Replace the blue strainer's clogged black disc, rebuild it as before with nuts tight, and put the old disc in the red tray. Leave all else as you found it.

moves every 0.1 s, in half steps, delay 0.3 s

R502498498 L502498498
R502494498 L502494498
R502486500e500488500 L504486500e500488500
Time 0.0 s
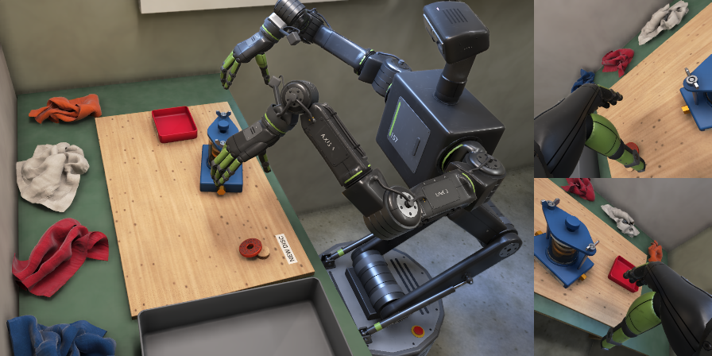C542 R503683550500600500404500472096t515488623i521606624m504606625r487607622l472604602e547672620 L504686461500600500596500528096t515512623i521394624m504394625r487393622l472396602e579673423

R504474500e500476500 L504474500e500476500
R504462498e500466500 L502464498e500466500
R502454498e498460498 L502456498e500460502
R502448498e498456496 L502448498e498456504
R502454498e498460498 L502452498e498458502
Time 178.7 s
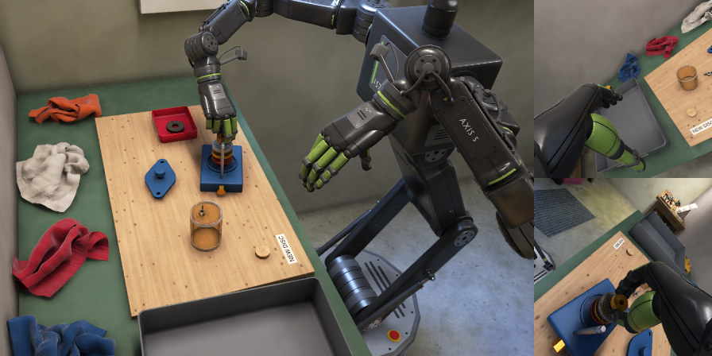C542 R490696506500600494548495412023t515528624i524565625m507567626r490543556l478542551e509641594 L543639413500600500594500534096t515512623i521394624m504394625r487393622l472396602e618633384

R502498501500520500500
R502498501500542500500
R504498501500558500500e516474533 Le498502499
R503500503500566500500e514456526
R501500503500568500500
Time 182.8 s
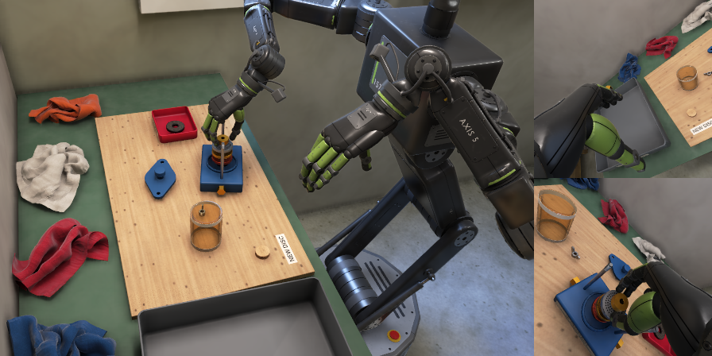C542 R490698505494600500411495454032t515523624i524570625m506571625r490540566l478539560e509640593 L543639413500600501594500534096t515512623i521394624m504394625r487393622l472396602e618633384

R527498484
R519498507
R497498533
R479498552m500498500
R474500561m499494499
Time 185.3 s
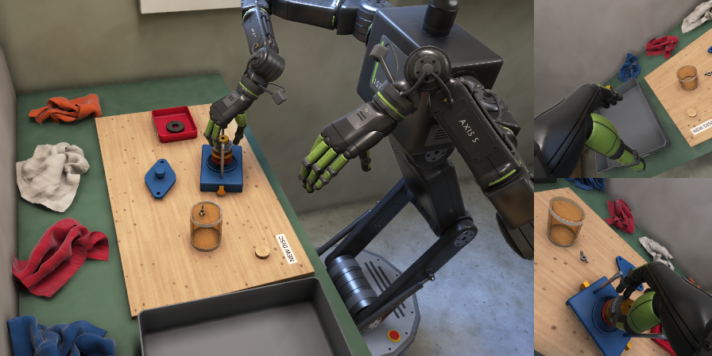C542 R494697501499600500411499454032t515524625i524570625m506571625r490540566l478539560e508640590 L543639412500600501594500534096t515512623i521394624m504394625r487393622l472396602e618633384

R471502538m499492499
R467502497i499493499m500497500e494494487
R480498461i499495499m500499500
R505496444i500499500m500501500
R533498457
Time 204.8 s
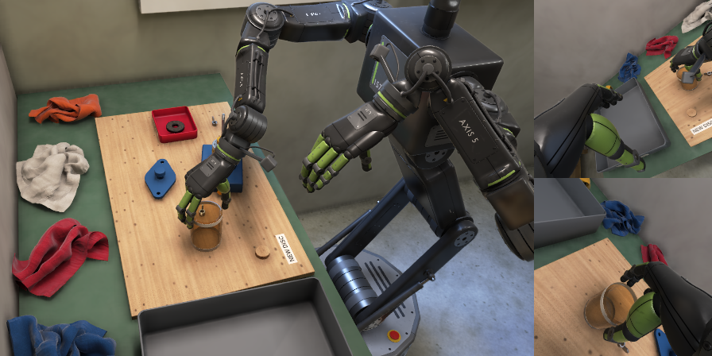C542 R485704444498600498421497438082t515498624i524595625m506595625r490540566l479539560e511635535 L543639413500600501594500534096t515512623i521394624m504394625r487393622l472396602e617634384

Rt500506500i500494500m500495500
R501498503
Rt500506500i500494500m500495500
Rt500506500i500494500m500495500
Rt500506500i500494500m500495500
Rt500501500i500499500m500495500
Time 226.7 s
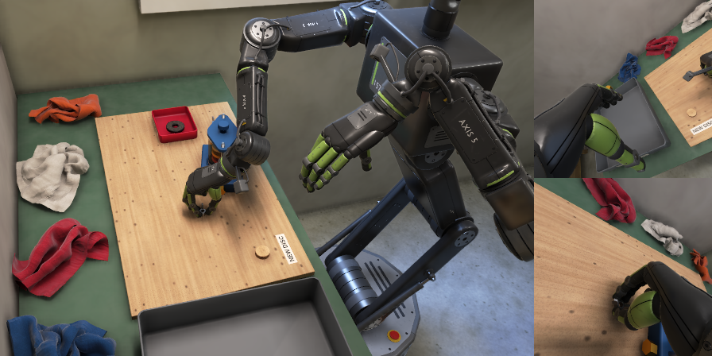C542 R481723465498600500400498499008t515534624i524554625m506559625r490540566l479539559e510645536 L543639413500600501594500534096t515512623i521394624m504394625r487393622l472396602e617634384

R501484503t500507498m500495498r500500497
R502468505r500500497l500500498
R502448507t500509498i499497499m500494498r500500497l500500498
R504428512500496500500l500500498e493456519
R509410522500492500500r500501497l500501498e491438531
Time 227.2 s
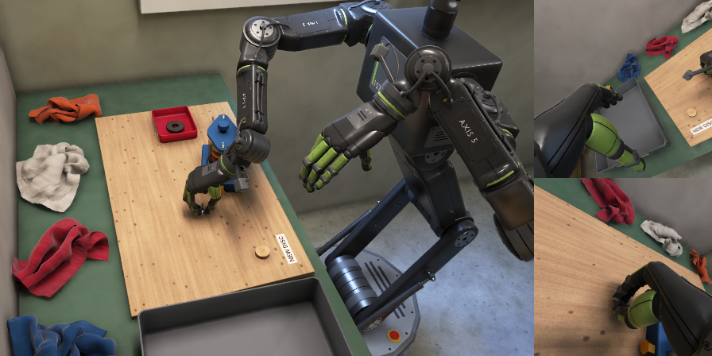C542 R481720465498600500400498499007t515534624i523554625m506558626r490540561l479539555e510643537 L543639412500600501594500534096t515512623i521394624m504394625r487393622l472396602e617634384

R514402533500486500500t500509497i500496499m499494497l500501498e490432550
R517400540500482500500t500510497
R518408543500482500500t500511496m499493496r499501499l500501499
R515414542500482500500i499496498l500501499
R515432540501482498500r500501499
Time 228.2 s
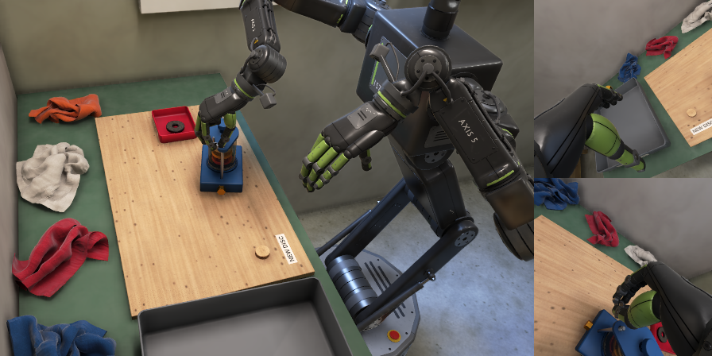C542 R488681482497600499404497474006t515534624i524553625m506558625r490542556l478542551e507618565 L543639413500600501594500534096t515512623i521394624m504394625r487393622l472396602e617634384

R511498523500490500500
hold
hold
hold
Rt499511497m500493497r500501499
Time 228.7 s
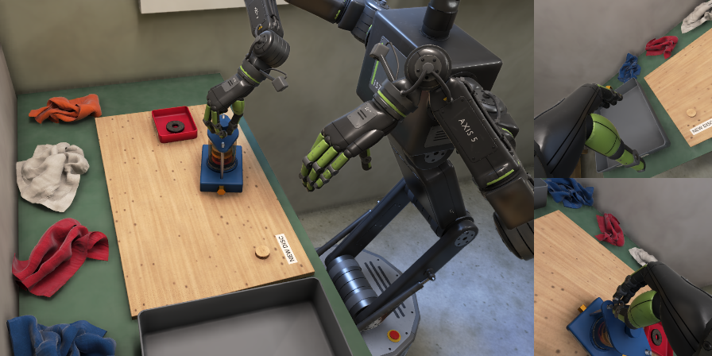C542 R491681490497600498408497461006t515535624i523553625m506558625r490542556l478542551e508618576 L543639413500600500594500534096t515512623i521394624m504394625r487393622l472396602e617634384

R501502504502500501500
R501512503504500501500
R500522500504500501500
R499526497504500501500
R500522500504500501500
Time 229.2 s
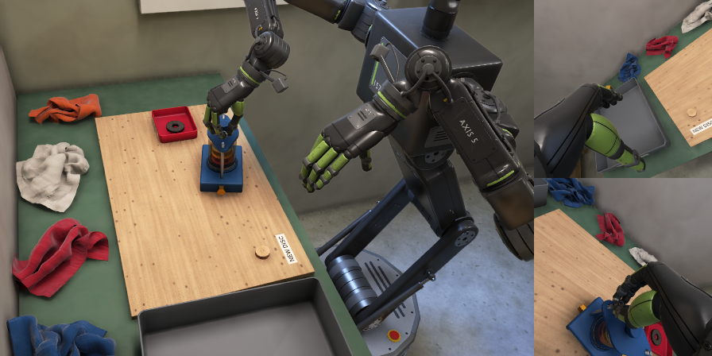C542 R491682490497600500408497461006t515534624i523553625m506558625r490543556l478542551e508618575 L543639413500600501594500534096t515512623i521394624m504394625r487393622l472396602e617634384

R501516503
R501508503
hold
hold
hold
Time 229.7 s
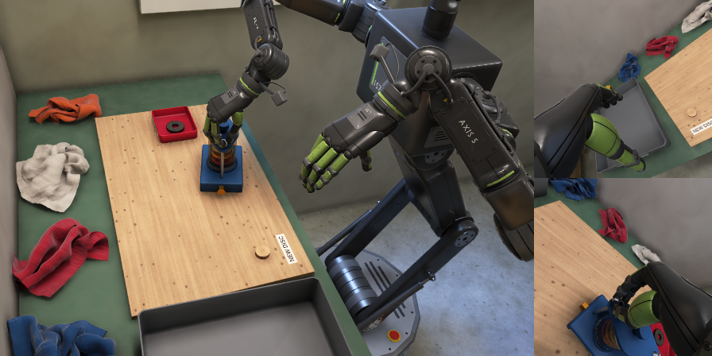C542 R491687489496600503408498461006t515534625i523553625m506558625r490543556l478542551e507621572 L543639412500600501594500534096t515512623i521394624m504394625r487393622l472396602e617634384

R501500504t499509497i500499499m500495498
R501498504t500503499i500499500m500498499
Rt500499500i500501500m500501500e501494498
Rt500497500i500503500m500503500
Rt500495500i500505500m500505500
Rt500486499i501520500m500515500r500498504l500500503
Rt500489499i500518500m500512500r500499503l500499503
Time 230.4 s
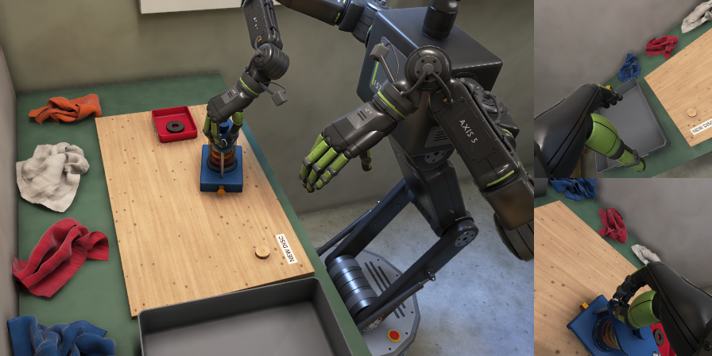C542 R491687489496600503408498461009t515533625i524554625m506559625r490543556l478542551e507620572 L543639413500600501594500534096t515512623i521394624m504394625r487393622l472396602e617634384

Rt500493500i500512500r500498507l501498506
Rt500499500m500501500r500499504
R499496496498500499500l500500503
R494490481494500498500r500500502l500500502
R488488470492500497500r500500502l500500502
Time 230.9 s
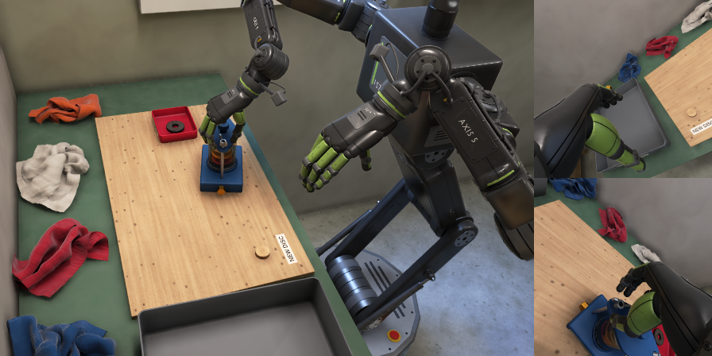C542 R491687489496600503408498461037t515521624i524572625m506572625r490541560l478540555e507620572 L543639413500600501594500534096t515512623i521394624m504394625r487393622l472396602e617634384

R474492471r500500502
R464496483r500500502
R461498503
R466498524t501502500
R479498539e503498533
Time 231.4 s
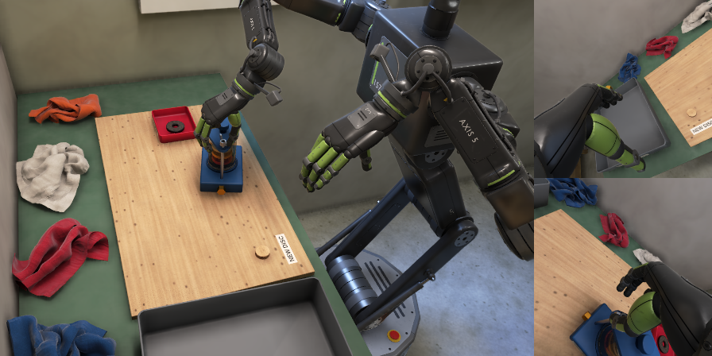C542 R486686483498600499408498461038t514520624i524573625m506572625r490540564l478540559e506621569 L543639412500600501594500534096t515512623i521394624m504394625r487393622l472396602e617634384

R496498545t499503500e505496538
R519498541e505496538
R537500528e504496525
R542500507
R540500489t499497500
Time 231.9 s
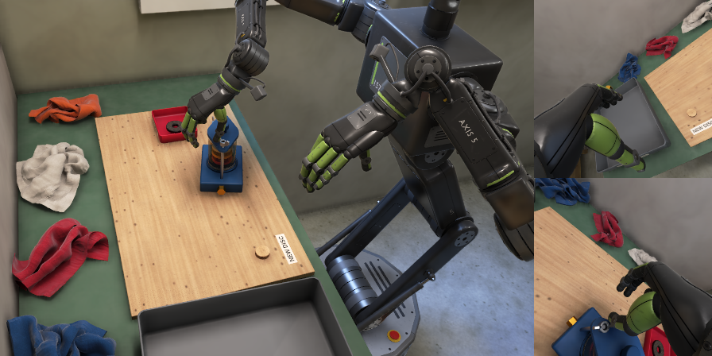C542 R481686490498600499408497461034t517523624i524573625m506572625r490540566l478540559e507621577 L543639413500600501594500534096t515512623i521394624m504394625r487393622l472396602e617634384

R530498470t500497501
R512498460t500497501
R489498460t501498500
R472498471t502499500
R462498493
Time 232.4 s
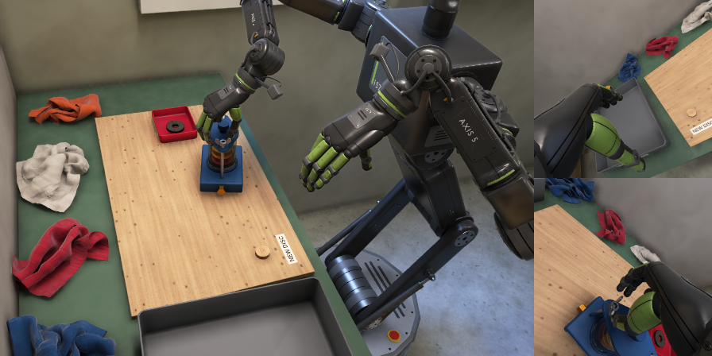C542 R490686488498600499408498461036t513522624i524573625m506572625r490540566l478540559e507621572 L543639413500600500594500534096t515512623i521394624m504394625r487393622l472396602e617634384

R462498512t502502500e500500511
R469498531t501503500e502498524
R485498541e503498537
R505498544t498503499
R524498539
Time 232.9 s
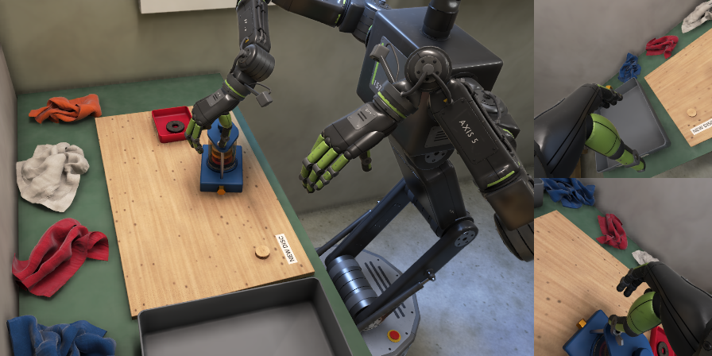C542 R482686484498600499408498461039t516519625i524573625m506572625r490540566l478540559e507622571 L543639412500600501594500534096t515512623i521394624m504394625r487393622l472396602e617634384

R539500523t497500500
R544500501t498498500
R537498480
R524498464t500497500
R502500458
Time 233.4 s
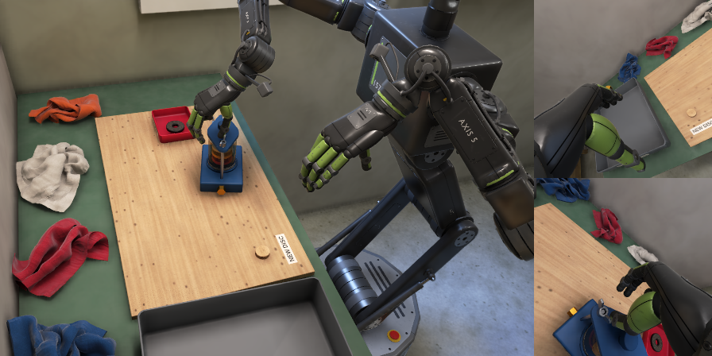C542 R485686493498600499408497461033t515524624i524573625m506572625r490540566l478540559e507621578 L543639413500600500594500534096t515512623i521394624m504394625r487393622l472396602e617634384

R483498464t501498501
R467498479t502500501e499500480
R460498498e500498500
R463498520t502503500
R474498535
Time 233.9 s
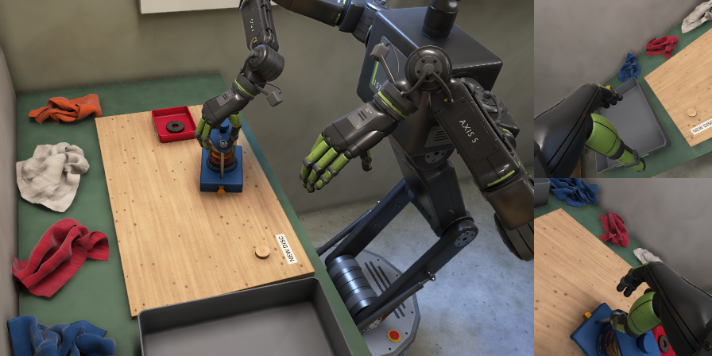C542 R487686483498600499408498461039t513519625i524573625m506572625r490540566l478540559e506622569 L543639412500600501594500534096t515512623i521394624m504394625r487393622l472396602e617634384

R492498544t500504499
R514498543t498503499
R531498532
R541500515t497499500
R543500492t498497500
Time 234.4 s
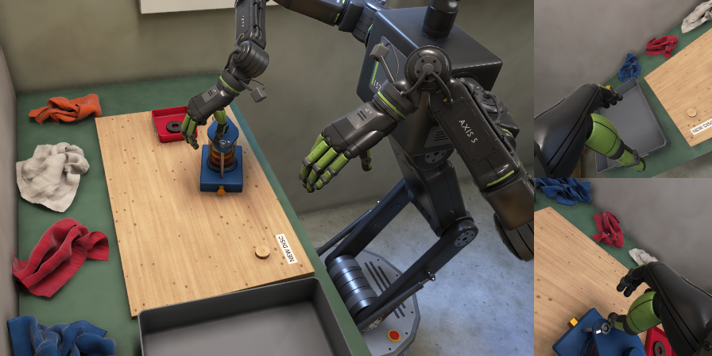C542 R481686490498600499408498461034t517523624i524573625m506572625r490540566l478540559e507622577 L543639413500600501594500534096t515512623i521394624m504394625r487393622l472396602e617634384

R533498474e497492467
R516498461t500496501e496494458
R496498458t501497501e496500458
R477500468t502499501e496506469
R463498484t503501500e498506489
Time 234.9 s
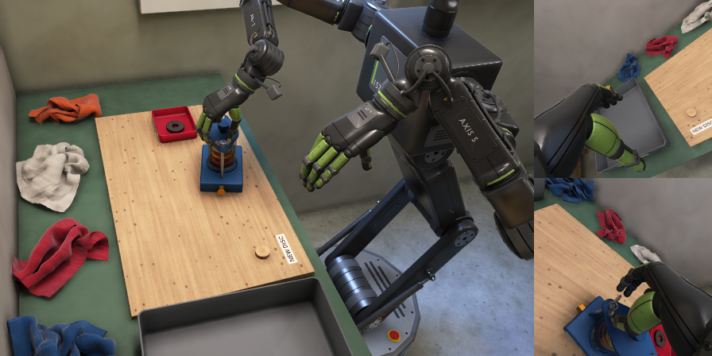C542 R489686490498600499408497461035t513523624i524573625m506572625r490540566l478540559e507621575 L543639413500600500594500534096t515512623i521394624m504394625r487393622l472396602e617634384

R459498506e499506508
R467498526t502503499e500506523
R481498540e502502535
R501500545t499503500e504500542
R520500539e505496534
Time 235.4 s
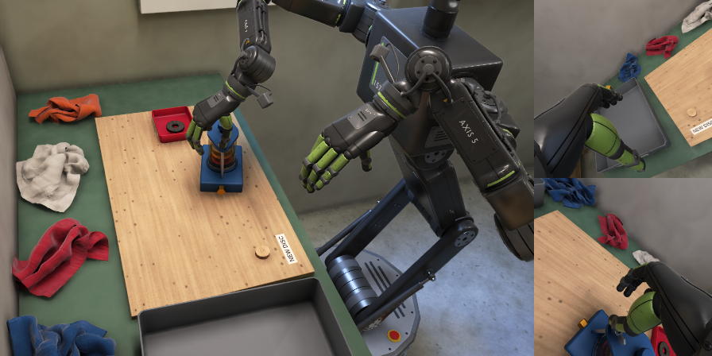C542 R482687484498600499408498461038t516519625i524573625m506572625r490540566l478540559e506622571 L543639412500600501594500534096t515512623i521394624m504394625r487393622l472396602e617634384

R533500525t497500500
R541500504t497498500
R536500488
R526500480t499497500
R514500480
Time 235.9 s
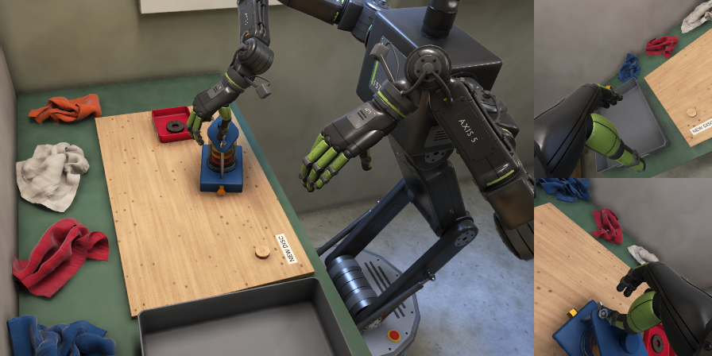C542 R485687492498600499408498461033t515524624i524573625m506572625r490540566l478540559e507622577 L543639413500600500594500534096t515512623i521394624m504394625r487393622l472396602e617634384

R505498481t501498500
R499498480
R492498482t503500501
R488498485
R484498490
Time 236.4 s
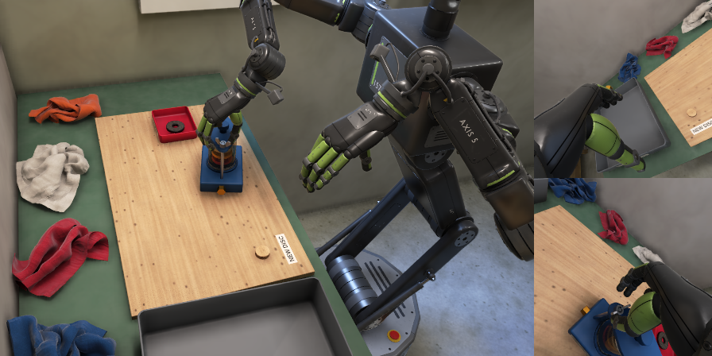C542 R490687487498600499408498461037t513520624i524573625m506572625r490540566l478540559e506622571 L543639413500600501594500534096t515512623i521394624m504394625r487393622l472396602e617634384

R481498495t502502500
R479498499t502503499
R482498504t501504499
hold
Rt499504499
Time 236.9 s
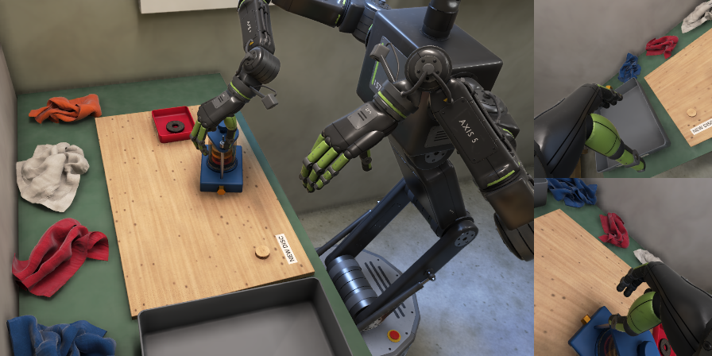C542 R486687483498600499408498461039t515518625i524573625m506572625r490540566l478540559e506623569 L543639413500600501594500534096t515512623i521394624m504394625r487393622l472396602e617634384

Rt499504500
hold
Rt498504500
hold
hold
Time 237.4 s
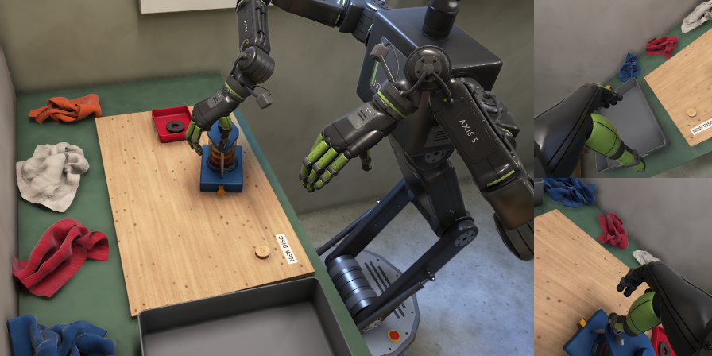C542 R483687483498600499408498461037t517521624i524573625m506572625r490540566l478540559e506623569 L543639413500600501594500534096t515512623i521394624m504394625r487393622l472396602e617634384

Rt498502499
hold
R504496501
R511496498t498501500
R514486497e503486492
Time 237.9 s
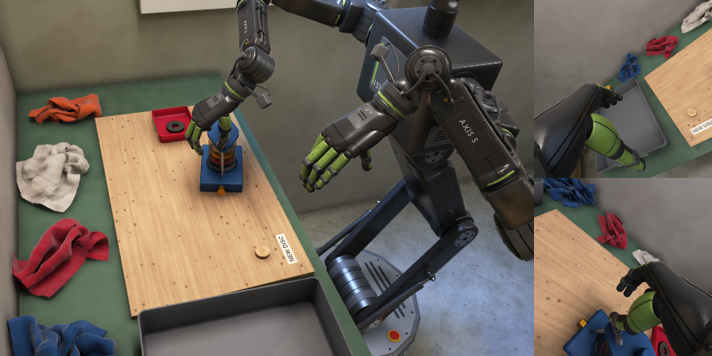C542 R483687483498600499408498461035t516522624i524573625m506572625r490540566l478540559e506623569 L543639413500600501594500534096t515512623i521394624m504394625r487393622l472396602e617634384

R511474500t500499500
R506470500t501498500
R504476501
R501486503
hold
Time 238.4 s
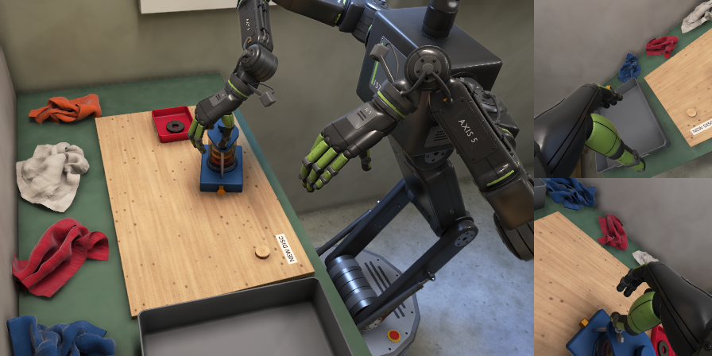C542 R485685482498600499408498461034t514523624i524573625m506572625r490540566l478540559e507621568 L543639413500600501594500534096t515512623i521394624m504394625r487393622l472396602e617634384

hold
hold
R503486503
R502476507
R500470523
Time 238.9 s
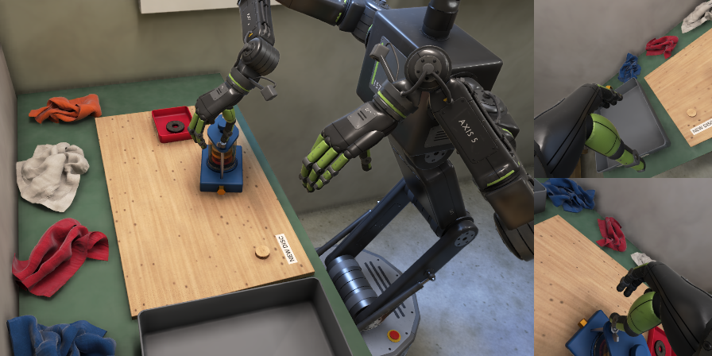C542 R485681482498600499408498461036t515521624i524573625m506572625r490540566l478540559e507619568 L543639413500600501594500534096t515512623i521394624m504394625r487393622l472396602e617634384

R499470542
R496478569
R496490592e516498585
R496496605e523504600
R495498602500498500500e529510600
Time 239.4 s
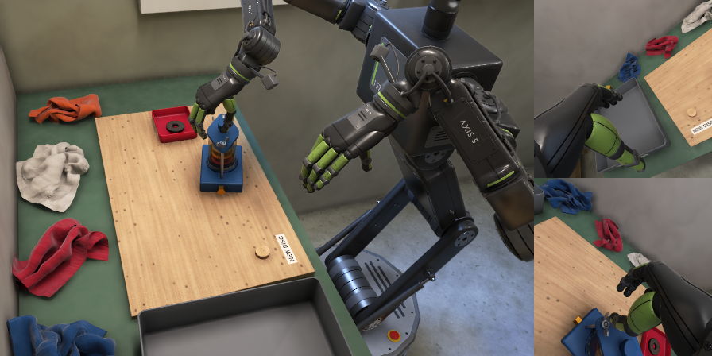C542 R485676487498600499408497461036t515521624i524573625m506572625r490540566l478540559e508617574 L543639412500600501594500534096t515512623i521394624m504394625r487393622l472396602e617634384

R496504592
R497510580
R498512565
R498518557
R497532561
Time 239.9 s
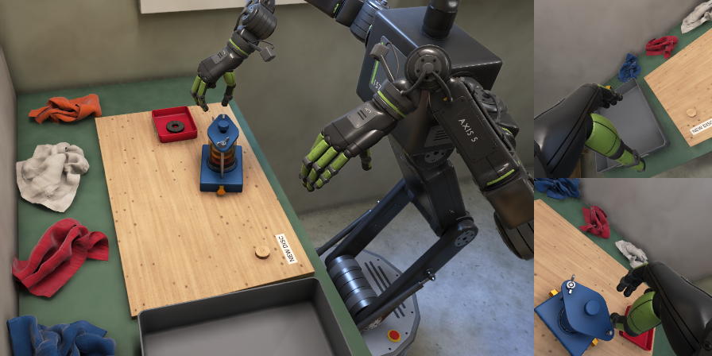C542 R484676515497600499408497460036t515521624i524573625m506572625r490540566l478540559e516620603 L543639413500600500594500534096t515512623i521394624m504394625r487393622l472396602e617634384

R497546571
R497558578e542538560
R497564578498498499500e547538558
R498566576e549534552
R498568576
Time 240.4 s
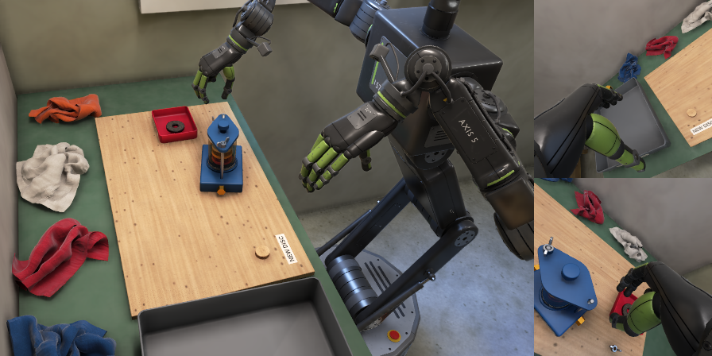C542 R483685532497600499408497460036t515521624i524573625m506572625r490540566l478540559e526629619 L543639413500600501594500534096t515512623i521394624m504394625r487393622l472396602e617634384

R497568571
R499566568
R499560551
R502552530
R502538513
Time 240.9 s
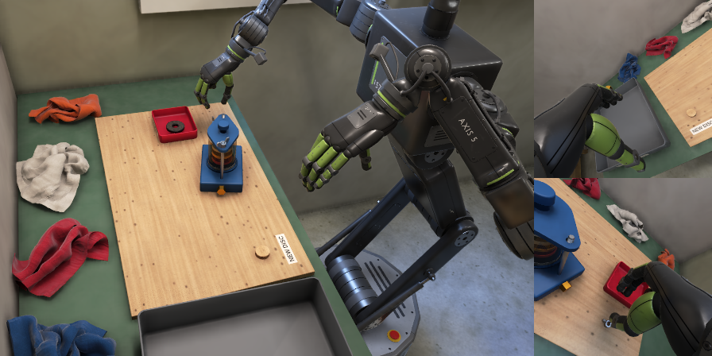C542 R482704553498600498409498459036t515521624i524573625m506572625r490540566l478540559e539638631 L543639413500600500594500534096t515512623i521394624m504394625r487393622l472396602e617634384

R501526503
R503512499
hold
hold
hold
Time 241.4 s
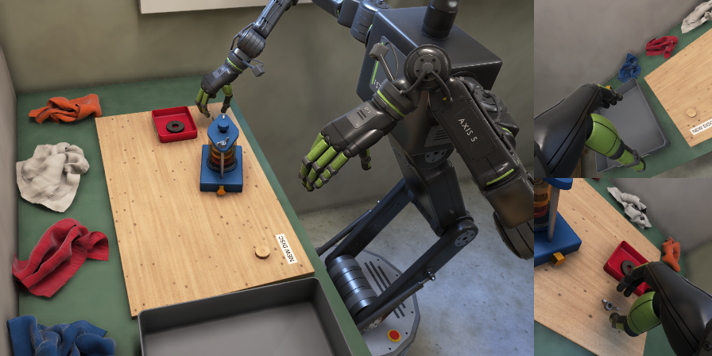C542 R481715559498600498409498459036t515521624i524573625m506572625r490540566l478540559e540640632 L543639413500600500594500534096t515512623i521394624m504394625r487393622l472396602e617634384

hold
hold
R500496500
hold
R501498498
hold
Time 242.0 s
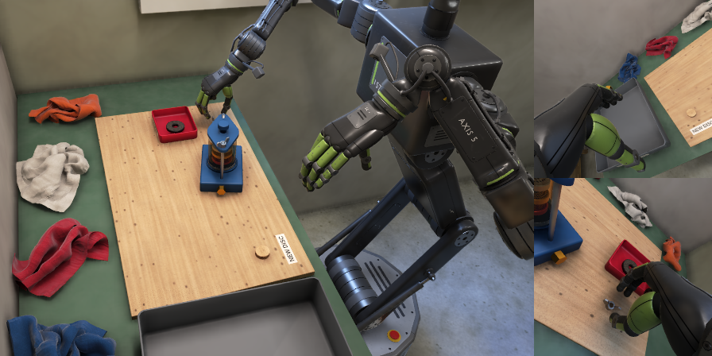C542 R481716559498600499409497459036t515521624i524573625m506572625r490540566l478540559e540640632 L543639413500600500594500534096t515512623i521394624m504394625r487393622l472396602e617634384

R502498501
hold
R502502501t500503500m500499500
R503510499500498500500t501512498i499496500m500495499r500500499l501500499
R503520499t500505499i500499500m500498499r500500501l501499500
R503528499t501513497i499493499m500493498r500500498l500500498
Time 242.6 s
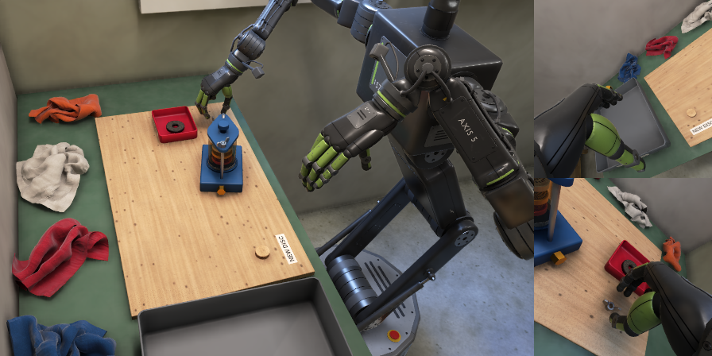C542 R481716559498600499409497459036t515521624i524573625m506572625r490540566l478540559e540640632 L543639413500600500594500534096t515512623i521394624m504394625r487393622l472396602e617634384

R503528499t499494501i500500501m500502501r500500501l500500501
R504522501i500501501l500500501
R502512501
hold
R502498501
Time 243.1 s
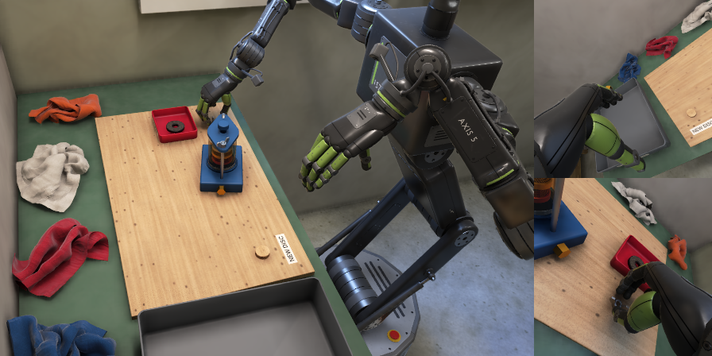C542 R481722558498600499409498459024t515529623i523569625m506568624r490540565l479539559e537642630 L543639413500600500594500534096t515512623i521394624m504394625r487393622l472396602e617634384

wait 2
Rt501505501i500494500m500495500
hold
Ri500494500m500495500
Rt500506500i500494500m500495500
Rt500506500i500494500m500495500
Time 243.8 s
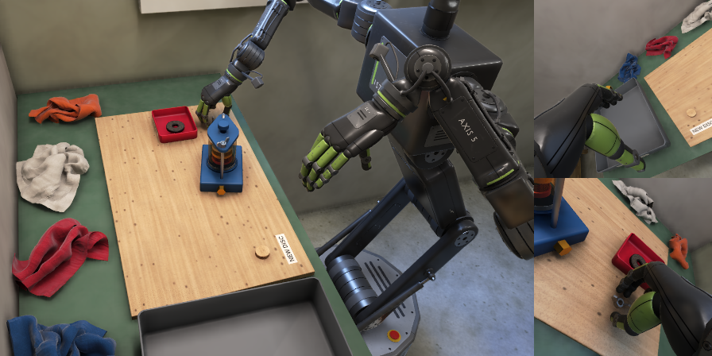C542 R481723558498600499409498459028t515525625i523568626m506568625r490540566l479539560e537642630 L543639413500600500594500534096t515512623i521394624m504394625r487393622l472396602e617634384

Rt500506500i500493500m500495500
Rt500506500i500493500m500495500
Rt500506500i500493500m500495500
Rt500501499i500499499m500495500
Rt500507498i499496498m500498499
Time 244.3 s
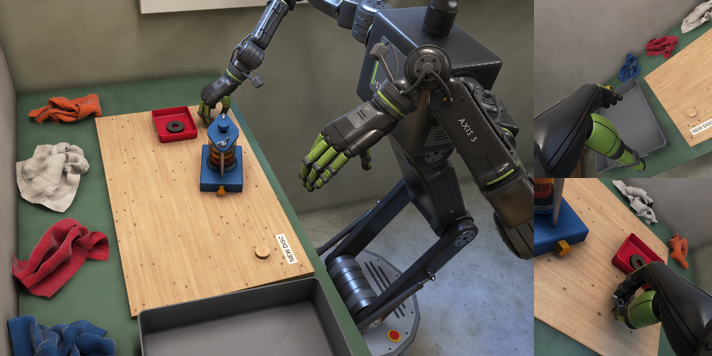C542 R481723558498600499409498459013t515533625i524559626m506561625r490540566l479539560e537642630 L543639413500600500594500534096t515512623i521394624m504394625r487393622l472396602e617634384

Rt501512496i499495498m500497498r500500498l500500498
Rt502514496i499494498m500497497r500500497
R502494501t502511497l501500497
R502486501m500495498r500500497
R503472499r500500497l501501497
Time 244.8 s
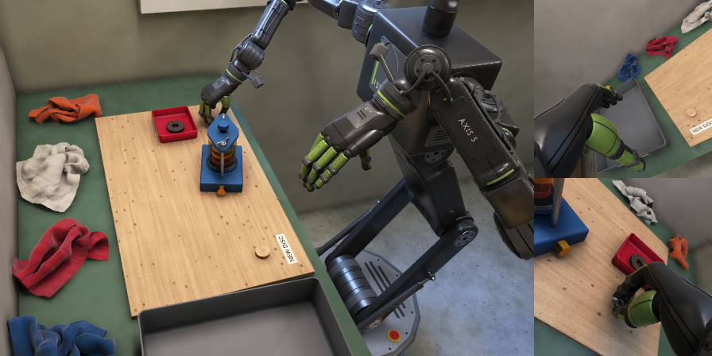C542 R481723559498600499409498459008t515535625i524556626m506559626r490540565l479539559e537642630 L543639413500600500594500534096t515512623i521394624m504394625r487393622l472396602e617634384

R503458499r500500497
R503444491r500500497l500500498e505484504
R507432470r500500497l500500498e493480495 Le506496500
R511426453t502511496l500500498e481478487
R514426443r499501498l500501498 Le491506501
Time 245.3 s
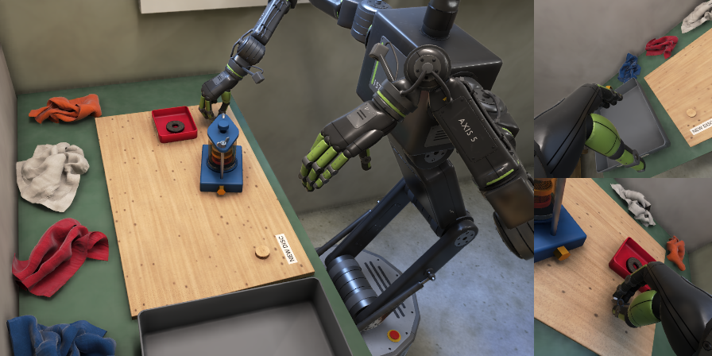C542 R482718558498600499409498459007t515535625i524555626m506559625r490540561l479540555e539641631 L543639413500600500594500534096t515512623i521394624m504394625r487393622l472396602e617634384

R514422437t502512496m500494497
R514424437502502501500r500501499l500501499
R516426440i498494498r500501499l500501499
R514432443
R512444449
